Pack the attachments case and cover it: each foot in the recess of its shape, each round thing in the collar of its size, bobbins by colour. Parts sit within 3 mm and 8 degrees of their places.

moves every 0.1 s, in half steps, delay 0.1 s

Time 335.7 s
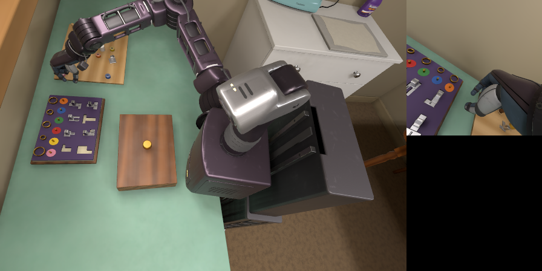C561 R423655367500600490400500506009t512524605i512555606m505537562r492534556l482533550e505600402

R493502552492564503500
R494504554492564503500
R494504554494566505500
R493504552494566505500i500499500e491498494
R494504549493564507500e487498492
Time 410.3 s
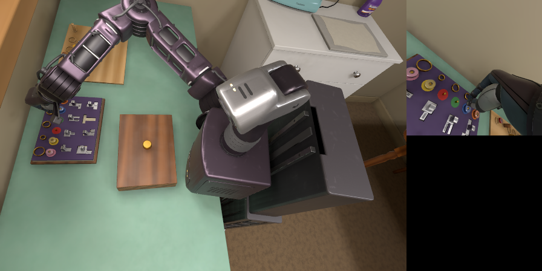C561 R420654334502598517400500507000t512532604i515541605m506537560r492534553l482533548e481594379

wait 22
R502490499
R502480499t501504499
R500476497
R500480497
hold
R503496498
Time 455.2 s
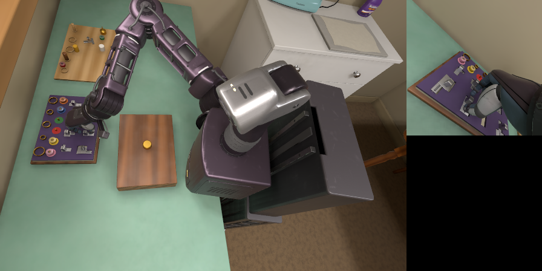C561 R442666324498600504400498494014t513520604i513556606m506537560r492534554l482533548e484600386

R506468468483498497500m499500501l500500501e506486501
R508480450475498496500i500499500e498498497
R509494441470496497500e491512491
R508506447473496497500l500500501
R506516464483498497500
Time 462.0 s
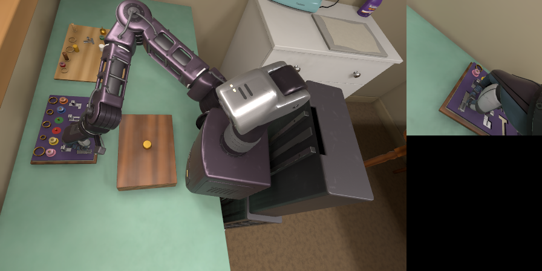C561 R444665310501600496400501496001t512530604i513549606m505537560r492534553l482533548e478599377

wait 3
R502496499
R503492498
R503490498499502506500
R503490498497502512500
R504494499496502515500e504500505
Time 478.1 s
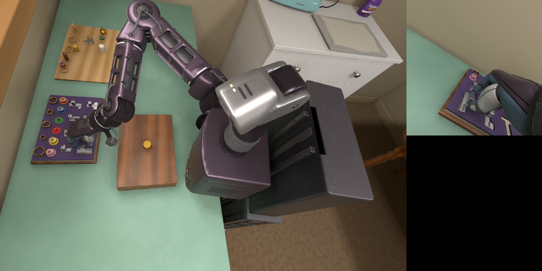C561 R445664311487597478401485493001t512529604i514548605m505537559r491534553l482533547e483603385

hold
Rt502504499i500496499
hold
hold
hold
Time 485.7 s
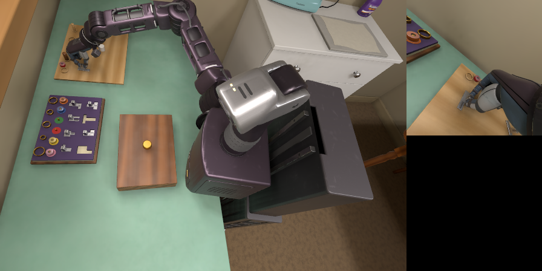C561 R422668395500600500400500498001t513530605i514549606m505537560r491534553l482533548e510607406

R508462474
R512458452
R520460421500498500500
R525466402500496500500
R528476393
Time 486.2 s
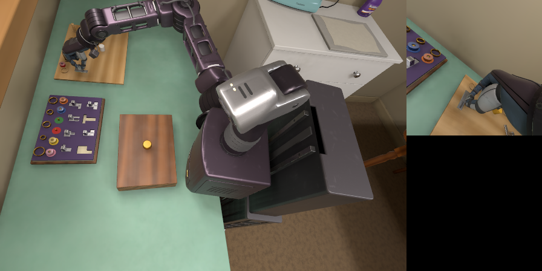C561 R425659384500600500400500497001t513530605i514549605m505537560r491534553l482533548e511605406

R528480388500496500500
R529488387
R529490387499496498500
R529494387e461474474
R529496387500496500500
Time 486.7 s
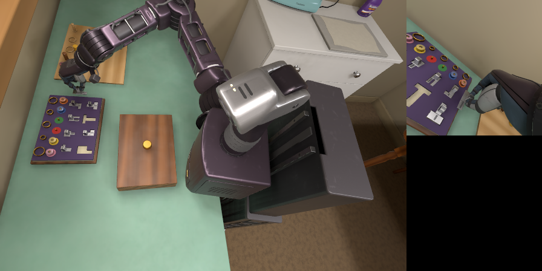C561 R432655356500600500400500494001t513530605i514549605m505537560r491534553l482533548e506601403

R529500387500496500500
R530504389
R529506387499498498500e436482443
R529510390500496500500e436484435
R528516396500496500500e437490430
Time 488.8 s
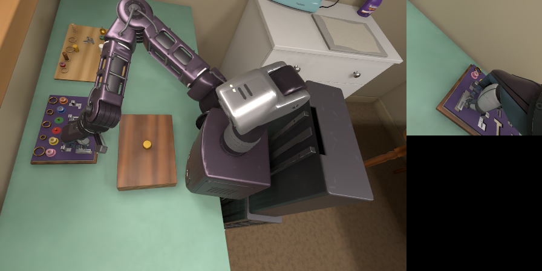C561 R444663311500600500401500489001t513530605i514549605m505537560r491534553l482533548e478597377

R504502499499508498500
R504502499
R503502498
R502502499
R502504499
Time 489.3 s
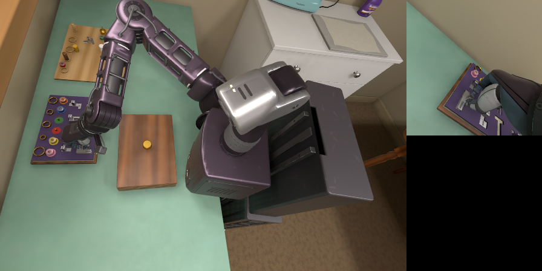C561 R444664311501600499400501493001t513530605i514549605m505537560r491534553l482533548e478598377

R502504499
R502504499
R502504499
R502504499
hold
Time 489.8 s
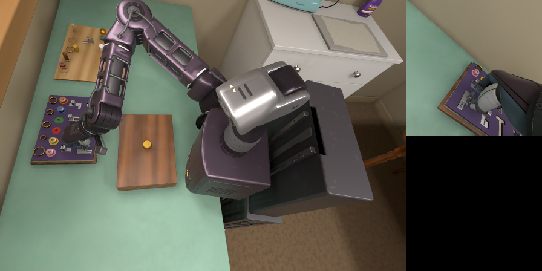C561 R444665311501600499400501493000t513530604i514549605m505537560r491534553l482533548e478598377

hold
hold
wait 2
R500500497
hold
R498502497
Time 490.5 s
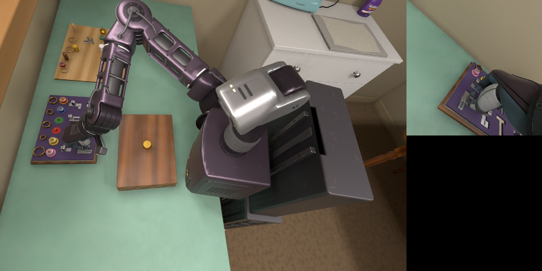C561 R444665311501600499400501493000t513530604i514549605m505537560r491534553l482533548e478599377

hold
hold
hold
hold
R502502499
hold
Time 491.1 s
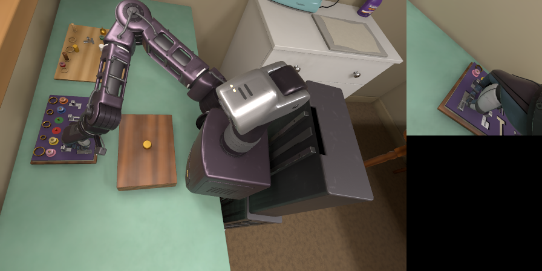C561 R444665311501600499400501493000t513530604i514549605m505537560r491534553l482533548e477599376

hold
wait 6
R502498499
hold
R499498498
Rt499503499r500500499l500500499
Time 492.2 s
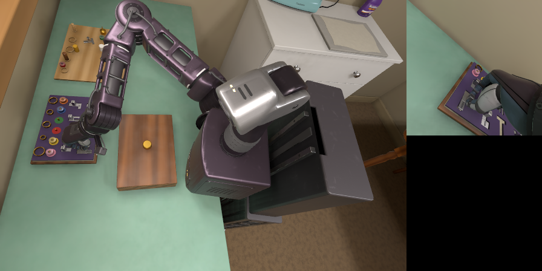C561 R444665311501600499400501493000t513530604i514549605m505537560r491534553l482533548e477599376

R499500498
R502500499499500506500
R504502499499500513500e500502500
R504502499499502516500
R505502496497502517500e498496497
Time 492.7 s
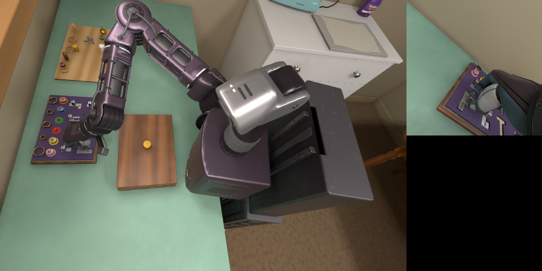C561 R444666311496600499400496493001t512530604i514549605m505537560r492534552l482533547e477599377

R506502498496502515500
R504500499498500514500e499494496
R504502499498500511500t501504499
R503502498500500510500
hold
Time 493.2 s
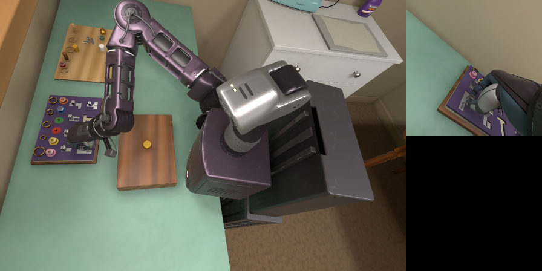C561 R444666311484599497401484494000t512530604i514549605m505537559r492534552l482533547e477599376

hold
hold
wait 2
R502504499t501501500i500498500
Rt500499500i500499500
Rt500498500i500502500
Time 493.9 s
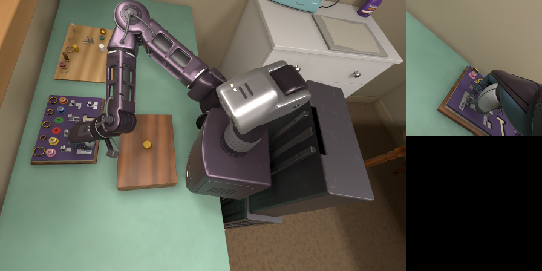C561 R444666311482598497402482494000t512531604i513550606m505537559r492534552l482533547e477599376

R499506498t500495500i500504499
Rt500494500
R502502499
R502484499t500494501e505472494
R501464504500502500500e515448497
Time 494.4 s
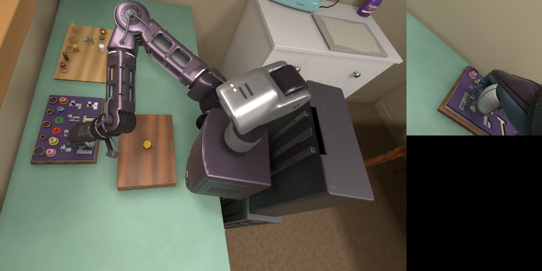C561 R444666311482598497402482494004t512528603i513554605m505537559r492534552l482533547e477600376

R493458535500506500500m500500501r500500501l500500501e533450525
R486468572500512497500r500500502e550474555
R478480600500522497500m500500502
R477488608501530494500i499500500r500500502l500500501
R476492609501534494500l500500501
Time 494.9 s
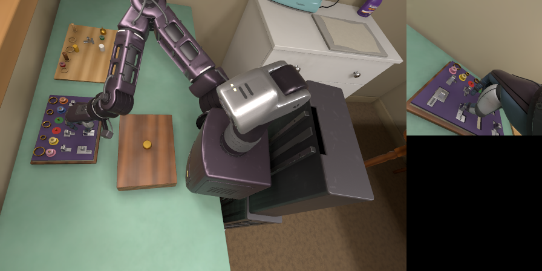C561 R441659326484599499401484505009t512524604i513554605m505537561r492534554l482533548e486592384

R474494610501536494500m500500501
R475496612501536494500l501500501
R477496611501536494500
R477496611499536496500e542508531
R477498611499536496500
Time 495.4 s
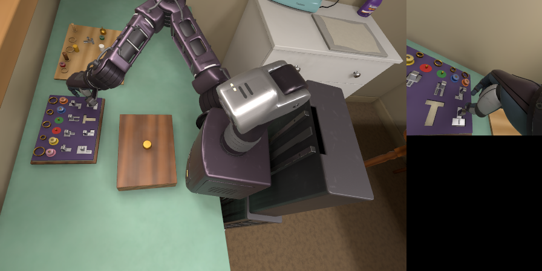C561 R435658354489599502407489535009t512524604i513554605m505537562r492534555l482533550e499595397

R476498609499536496500
R477500611499536496500
R475500612499536496500e515508511
R475500612499536496500e509502506
R475500612499536496500
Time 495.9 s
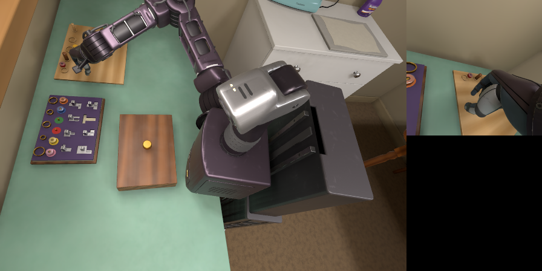C561 R429658383494600503422494562009t512524604i513554605m505537562r492534555l482533550e506598402

R477502611499536496500
R475504612499536496500
R474504610499534498500
R474506610499534498500
R476508609499534498500e464530484
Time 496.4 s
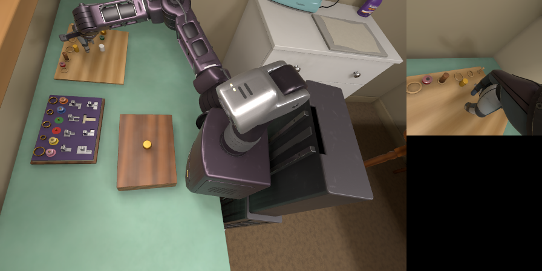C561 R423659412499600501444499583009t512524604i513554605m505537562r492534555l482533550e504600402

R479514597499526498500
R484522581500516500500
R488528548
R495532516
R499526498
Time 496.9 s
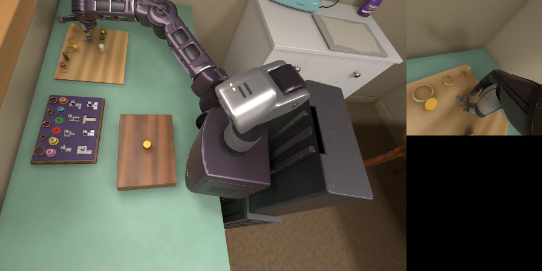C561 R419664431500600499458501591009t512524604i513554605m505537562r492534555l482533550e496607398

R500516497
hold
hold
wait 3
Rt500505500i500496500
R503500498
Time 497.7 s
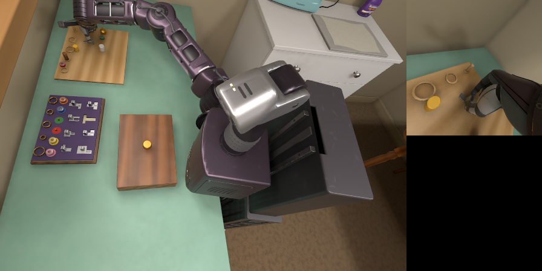C561 R419667431500600500458500591009t512524604i513554605m505537562r492534555l482533550e495609398

Ri500496500
Rt500504500i500496500
R502498499t500504500i500496500
Rt500504500i500495500
Rt500503499i500497499
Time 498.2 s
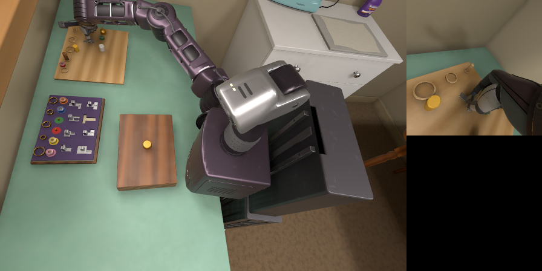C561 R419668431500600500458500591001t512529605i513550606m505537562r492534555l482533550e495609398

R502496499m500500499r500500499l500500499
R502486496m500500498r500500498
R503474490500498500500l500500498
R507464473500486500500
R513460453500472500500
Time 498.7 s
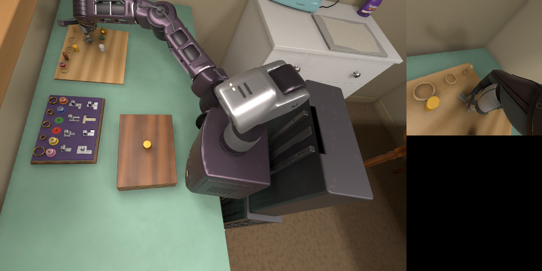C561 R419665431500600500458500591001t512529604i513549605m505537561r492534554l482533548e496608398

R515464439502456499500
R518474433500444500500e553486528
R518482430499438498500e550490525
R519484427499436498500
R517486428500434500500
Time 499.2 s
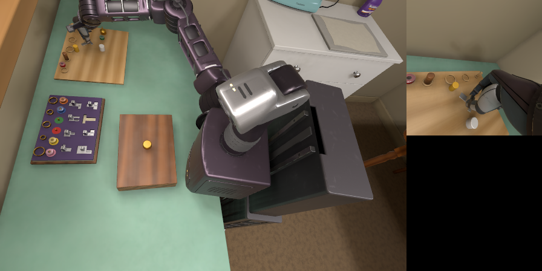C561 R422658417500600501427500568001t512529604i513549605m505537560r492534553l482533548e507604404

R517490428498434501500
R519492427497434500500
R519492427499436498500
R518492425500434500500
R516494427498434501500
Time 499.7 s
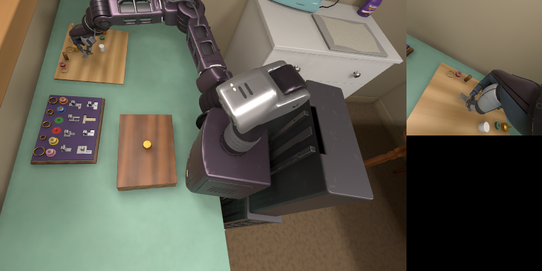C561 R427656400500600501402500520001t512529604i513549605m505537560r492534553l482533548e515606408

R517496428497434500500e503498500
R517498428499436498500
R518498425500434500500
R518498425500434500500
R517500428497434500500
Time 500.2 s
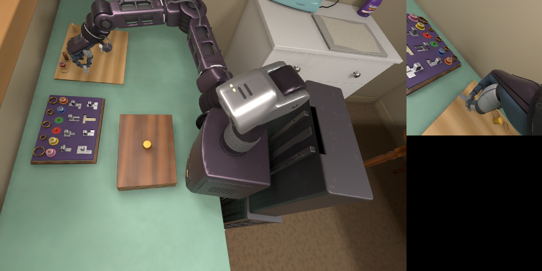C561 R431655382500600501407500464001t512529604i513549605m505537560r492534553l482533548e516606408

R517500428497436500500
R518502425499434498500
R518502425500434500500
R518504425499434498500e459500481
R517506428499436498500e456498477
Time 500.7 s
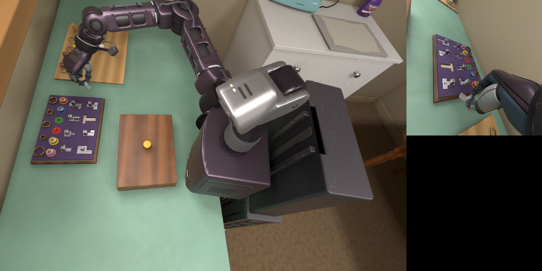C561 R435655364500600501441500420001t512529604i513549605m505537560r492534553l482533548e509607406

R517508428499436498500e451504474
R517510431500438500500e452504471
R517512431500440500500
R517514431500446500500
R515520442500462500500
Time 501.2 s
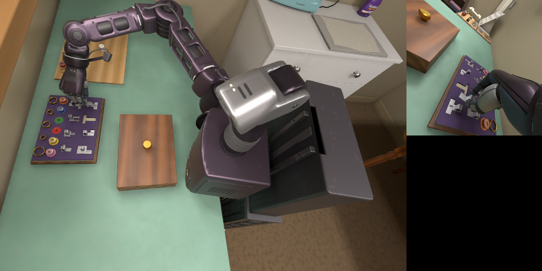C561 R439658347500600500491500400001t512529604i513549605m505537560r492534553l482533548e497608399

R511524457500478500500t501502499m500500499r500500499
R508522477
R505514489
R502506496
hold
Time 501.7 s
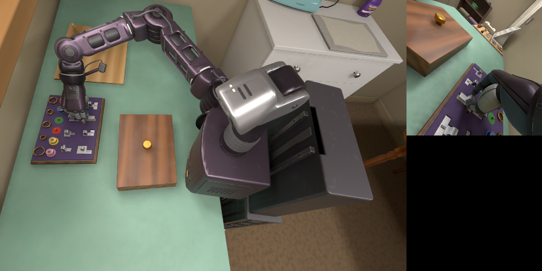C561 R441663338500600500510500401001t513529604i513549605m505537560r492534553l482533547e491610395

hold
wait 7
R500500500493498500500
R501502502488498501500
R501504502491498501500
R503504500
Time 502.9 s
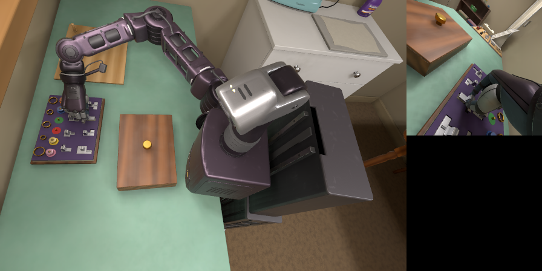C561 R441663338500600496511496401001t513529604i513549605m505537560r492534553l482533547e492612396

R502502499
R502502496
R500504497
R502504499
R502504499
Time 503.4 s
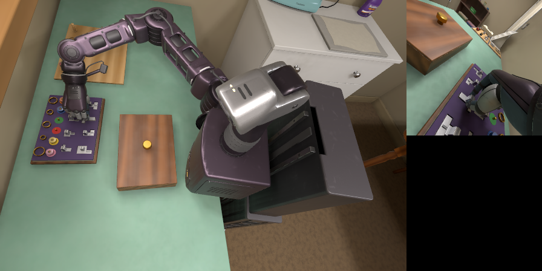C561 R441664338499600495511495401001t513529604i513549605m505537560r492534553l482533547e492613396

R502504499
hold
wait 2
R503500498
hold
hold
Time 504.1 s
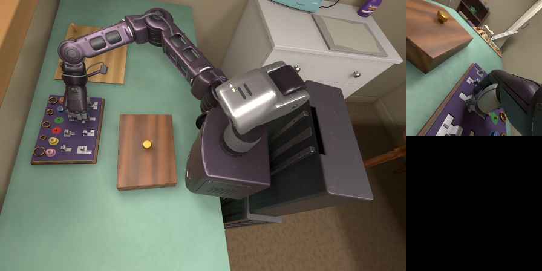C561 R441665338499600495511495401001t513529604i513549605m505537560r492534553l482533547e492613396

hold
R500500497t500501500i500499500
Rt501500500i500499500
Rt500498500i500502500
R502500499t500496500i500504500
Rt500490500i500511500m500500501r500500501l500500501
R502496499t500492500i499509500r500500502
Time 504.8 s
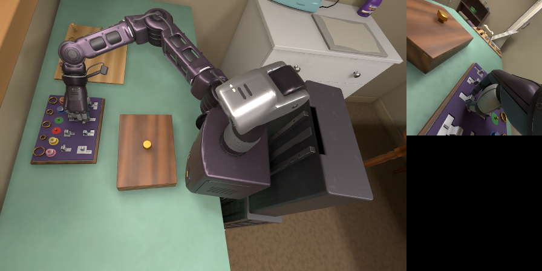C561 R441666338499600495511495401004t513527604i513550605m505537559r492534553l482533547e492613396

R501480502m500500502
R500464510500502500500r500500502l500500501
R496460535500512500500l500500501e521480515
R493466562500522503500m500500501e536480526
R494474576500530503500l500500501
